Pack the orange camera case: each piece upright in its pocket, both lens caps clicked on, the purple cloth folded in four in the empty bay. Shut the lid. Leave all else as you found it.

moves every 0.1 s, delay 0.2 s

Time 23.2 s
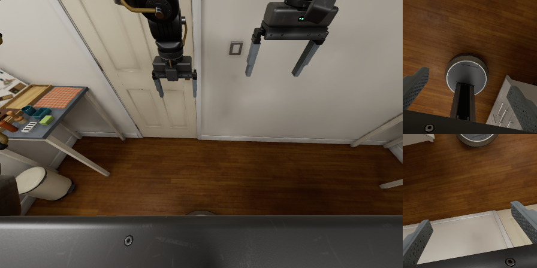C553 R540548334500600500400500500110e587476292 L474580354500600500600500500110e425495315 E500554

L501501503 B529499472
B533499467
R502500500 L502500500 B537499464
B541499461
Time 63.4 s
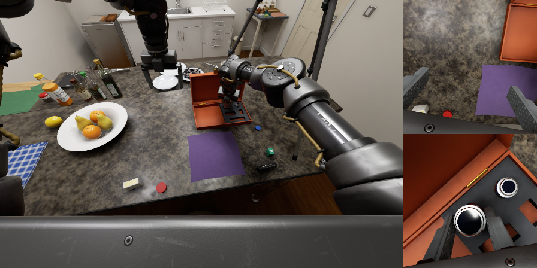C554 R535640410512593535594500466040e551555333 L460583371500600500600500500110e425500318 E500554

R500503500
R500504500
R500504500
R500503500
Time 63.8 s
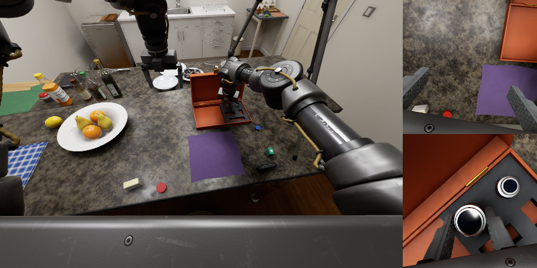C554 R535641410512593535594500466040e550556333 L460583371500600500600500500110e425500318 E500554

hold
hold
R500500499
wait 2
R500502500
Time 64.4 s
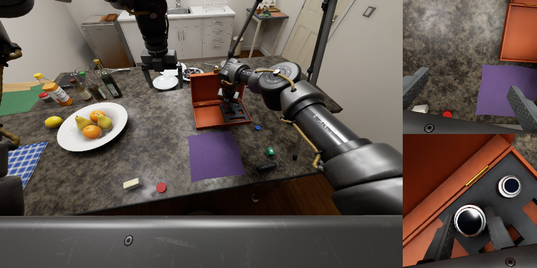C554 R535643410512593535594500467040e550557333 L460583371500600500600500500110e425500318 E500554

R500504500
R500505500
R500505500500500500510
R500503499500500500509
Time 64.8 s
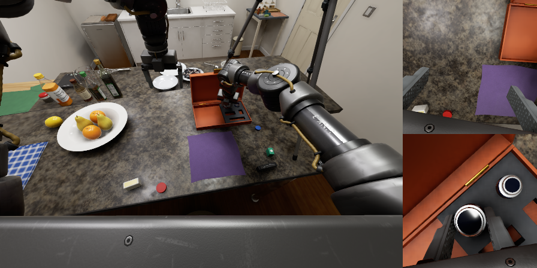C554 R534644410512593535594500466040e549558333 L460583371500600500600500500110e425500318 E500554

hold
hold
R501499500
R501491500
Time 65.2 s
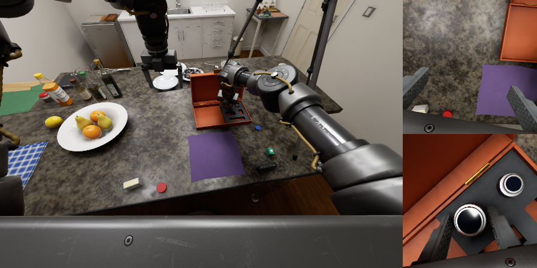C554 R535645410512593535594500467049e549559333 L460583371500600500600500500110e425500318 E500554

R501481499
R504473492500499500500
R509472481500498500500
R519480467500496500500
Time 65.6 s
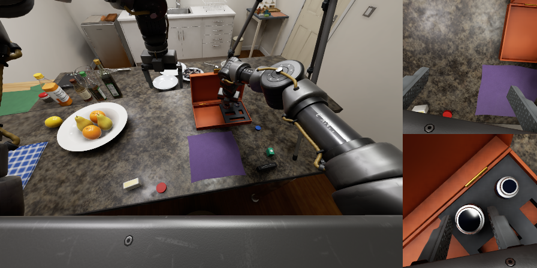C554 R535640410512593535594500467049e551556333 L460583371500600500600500500110e425499318 E500554

R526491455500495500493
R530498448500494500500
R530499447499494500500e561486486
R529500447499494500500e554486484
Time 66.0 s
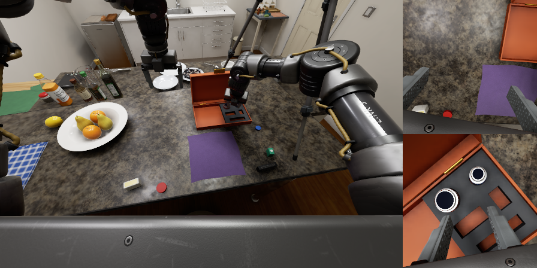C554 R542633396511592537596500472049e571545333 L460583371500600500600500500110e425500318 E500554

R528501447499494500500
R529501446499494500500
R529501446499494500500
R530501447499494500500
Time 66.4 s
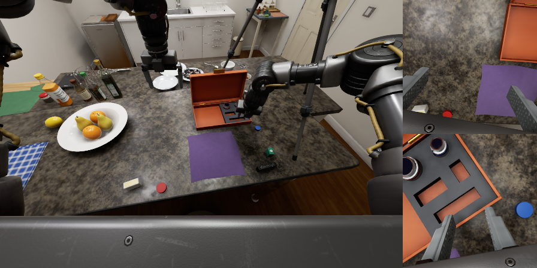C554 R554633376508592538598500480042e594540327 L460584371500600500600500500110e425500318 E500554

R530501447499494500500
R530501447499493500500e542497471
R528500448499493500500
R527500449499494500500
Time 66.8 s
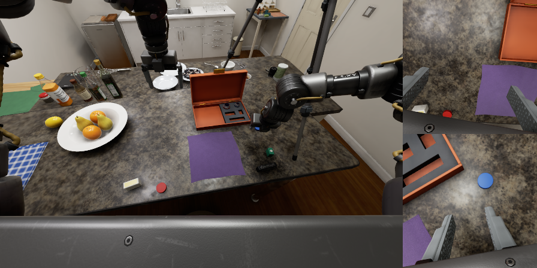C554 R565633355504592538599500488042e612539317 L460584371500600500600500500110e424500318 E500554

R526500452499495500500
R521500462500496500500
R514500475500497500500
R507500488
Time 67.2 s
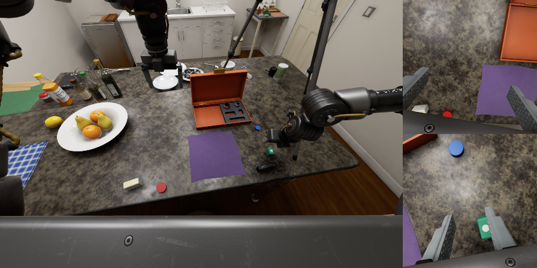C554 R576633335501593538600500497042e627539304 L460583371500600500600500500110e425500318 E500554

R502500496
hold
hold
hold
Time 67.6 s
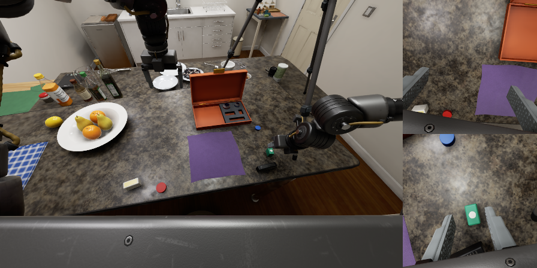C554 R579633331500593538600500499042e633541299 L460583371500600500600500500110e424500318 E500554

R501508500
R501516501
R501525501
R500527501e499517504
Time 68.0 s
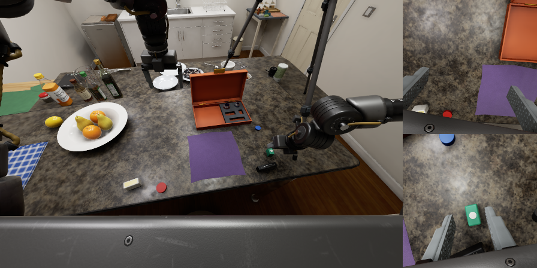C554 R579635331501593538600500499042e633541299 L460583371500600500600500500110e425500319 E500554

R500524500e499514503
R500517500500500500500e500511502
hold
hold
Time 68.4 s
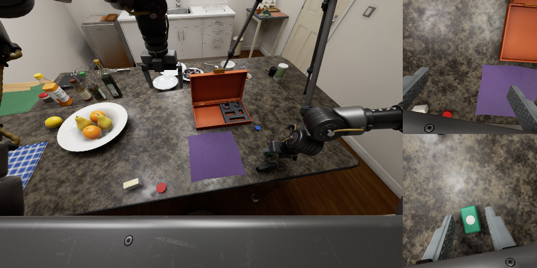C554 R579645331501593537600500498042e632548300 L460583371500600500600500500110e424499318 E500554

R499500500
R499500500500500500460
R500500500500500500460
R500500500500500500460
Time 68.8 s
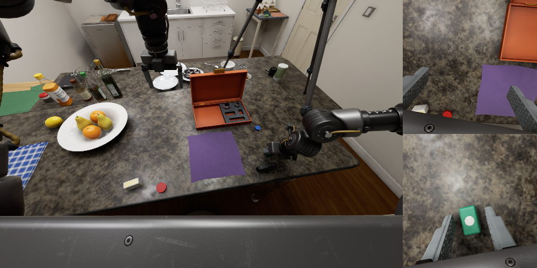C554 R579646331501593537600500498042e632550300 L460583371500600500600500500110e424500319 E500554

R500500500500500500469
hold
hold
R500498500
R500491500
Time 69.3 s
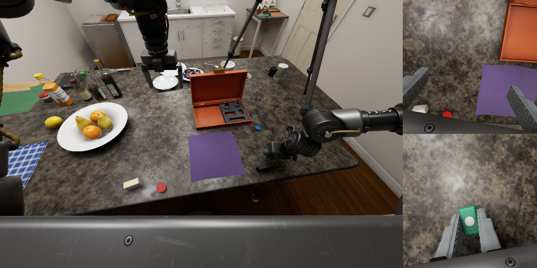C554 R579646331501593537600500498021e632550300 L460583371500600500600500500110e424500318 E500554

R499481501
R497470505
R495465514500499500500
R489473529500498500500
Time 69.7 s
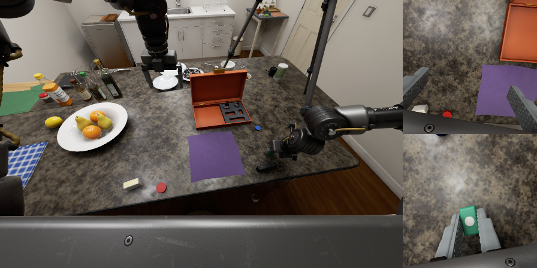C554 R579641331500593538600500498021e632547300 L460583371500600500600500500110e424500318 E500554

R484486544500497500500
R482496552500496500500e477494523
R481500555500496500500
R481500554500496500500
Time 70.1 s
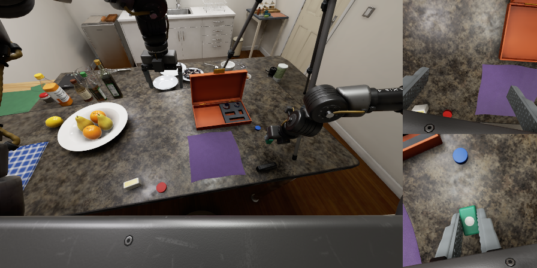C553 R574632344499593537600500502021e629540304 L460583371500600500600500500110e425500319 E500554

R481500553500496500500
R481499553501496500500
R481500553501496500500e469502522
R481500554501496500500e466502522
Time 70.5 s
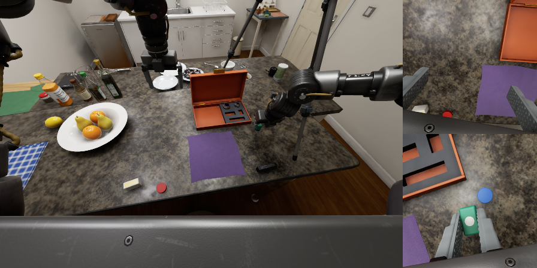C554 R567633365497593536600500507021e618540313 L460584371500600500600500500110e425500318 E500554

R482500554501496500500e463503522
R482502551501496500500
R484505546501496500500
R488509533
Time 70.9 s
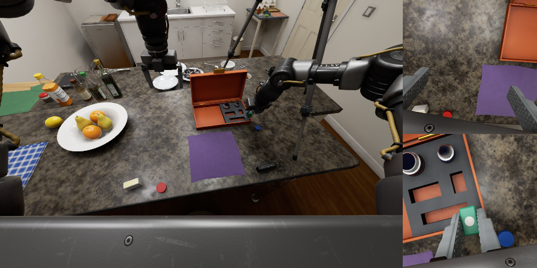C554 R559632386495593537599500513021e605541322 L460583371500600500600500500110e425500318 E500554

R494511519
R498509507
R500504502500499500500
hold
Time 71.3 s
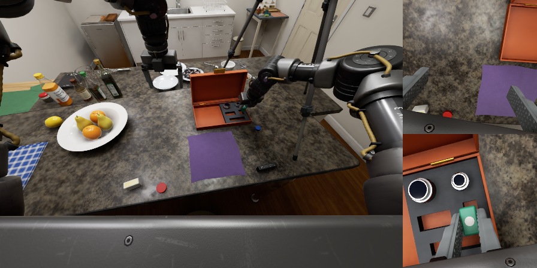C554 R555636398494593537599500516021e593545327 L460583371500600500600500500110e425500318 E500554

hold
hold
R500505501
R500509503
R500510503
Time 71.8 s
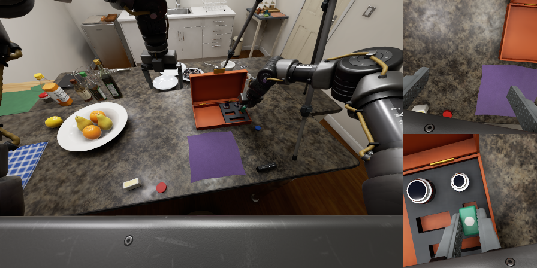C554 R555637399494593537599500516021e592546328 L460583371500600500600500500110e425500318 E500554

R500506502
R499504500
R499504499
R499504499
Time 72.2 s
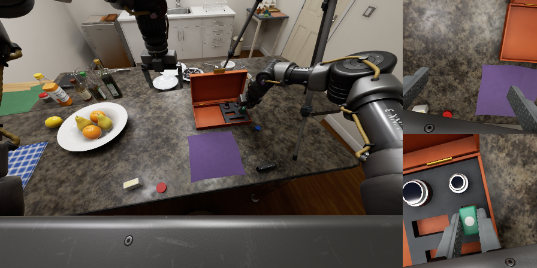C554 R555640399494593537599500516021e591548328 L460583371500600500600500500110e425500318 E500554

R500504500
R500504500
R500506500
hold
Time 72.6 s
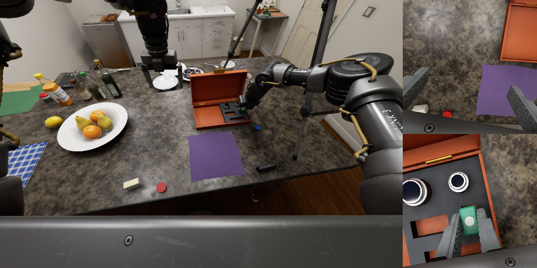C554 R555641400494593537599500516021e591549329 L460583371500600500600500500110e425500319 E500554

hold
hold
R501501500
R501495500
R501488498
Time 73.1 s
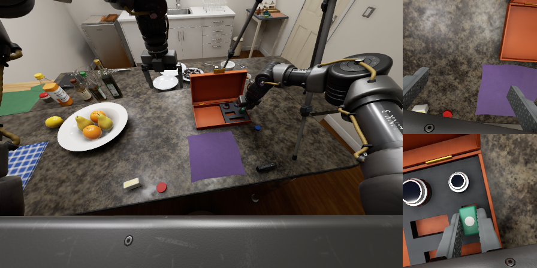C553 R555641400494593537599500516021e591549329 L460583371500600500600500500110e425500319 E500554

R500483497
R500488496
R500494498
hold
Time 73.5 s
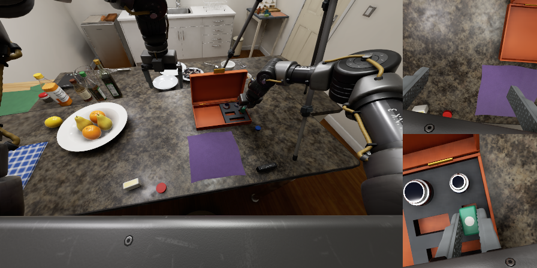C554 R555638399494593537599500516021e592547327 L460583371500600500600500500110e424500318 E500554

hold
hold
hold
R500504501
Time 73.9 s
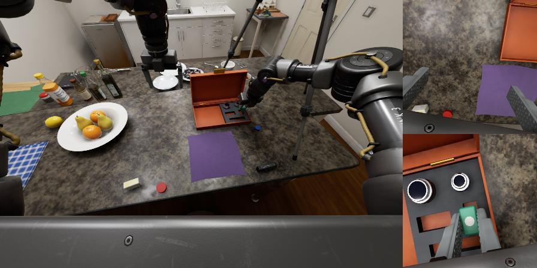C554 R555636399494593537599500516021e592546328 L460583371500600500600500500110e425500318 E500554

R499509503
R499510503
R499507502
R500505501
